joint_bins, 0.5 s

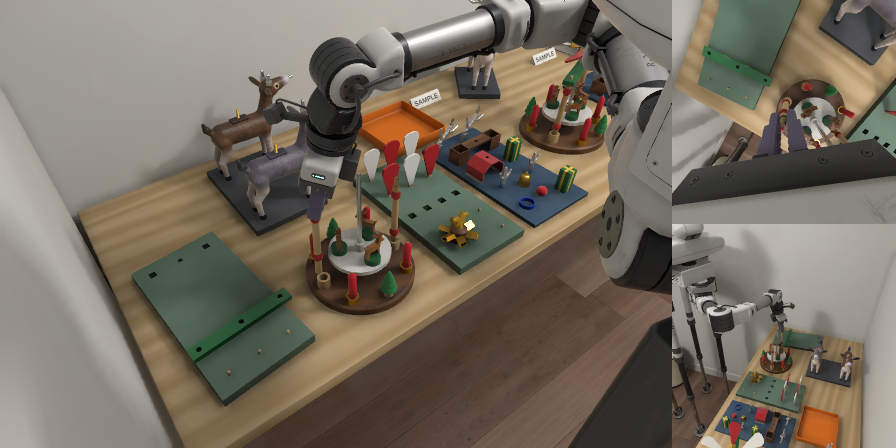R joints 34 101 -88 128 -88 75 35, 591 230 198, 12 18 -98, 86 -50 1, 10. Torso joints 673. Base. Camera 43 370 679, 71 -22 -67, -33 -94 -4

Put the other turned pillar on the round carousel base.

131 128 128 130 127 127 128 1 128 128 128 128
